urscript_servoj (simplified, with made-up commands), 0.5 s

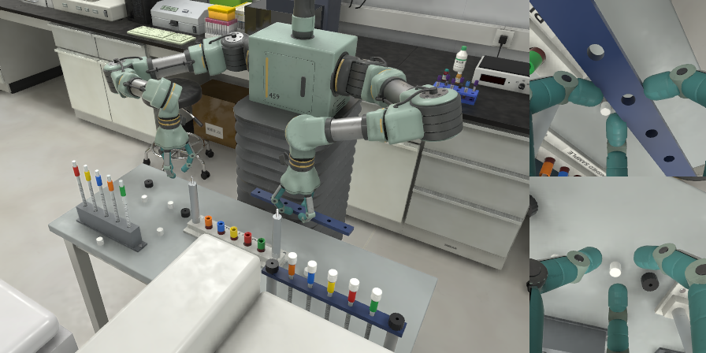R joints 75 52 -76 131 -137 120 136, 376 -222 100, 0 0 -100, 17 99 0, 32, tips 0 -23 146, 21 12 146, -21 12 147. L joints 108 43 -116 129 -113 85 -127, 385 191 112, 0 0 -100, -100 8 0, 31, tips 0 30 132, 18 -11 131, -16 -11 131. Torso joints 337. Base. Camera 1181 557 831, -71 -42 -57, -51 86 1
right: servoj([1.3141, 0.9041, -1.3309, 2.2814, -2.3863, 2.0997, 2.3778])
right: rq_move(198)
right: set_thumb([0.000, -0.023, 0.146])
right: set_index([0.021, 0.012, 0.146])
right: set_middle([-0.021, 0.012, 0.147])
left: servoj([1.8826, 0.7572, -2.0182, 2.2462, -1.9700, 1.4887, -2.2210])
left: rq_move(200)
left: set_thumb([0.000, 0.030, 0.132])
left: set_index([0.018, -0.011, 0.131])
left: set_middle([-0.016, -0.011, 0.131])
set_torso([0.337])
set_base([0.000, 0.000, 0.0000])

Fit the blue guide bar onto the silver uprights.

right: rq_move(197)
right: set_index([0.021, 0.011, 0.147])
left: servoj([1.9751, 0.4643, -1.8736, 1.9156, -1.7497, 1.6150, -2.2896])
left: rq_move(226)
left: set_thumb([0.000, 0.026, 0.131])
left: set_index([0.017, -0.009, 0.131])
left: set_middle([-0.015, -0.007, 0.130])
set_base([0.000, 0.000, -0.0002])
